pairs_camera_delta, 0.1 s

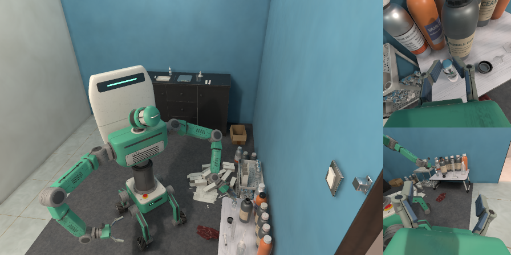R -418 627 1451, 97 -7 23, 19 82 -55, 116. L 337 545 1845, 74 67 -7, -49 46 -74, 26. Base. Camera 1843, -1 -85 -53

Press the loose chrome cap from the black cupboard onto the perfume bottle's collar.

R: position x=+0 y=+0 z=+0 rotation rx=+0.0 ry=+0.0 rz=+0.0 | L: position x=+1 y=+10 z=+5 rotation rx=+0.0 ry=+0.0 rz=+0.0 grip=-26 | base forward=+0 left=+0 turn_left=+0.0
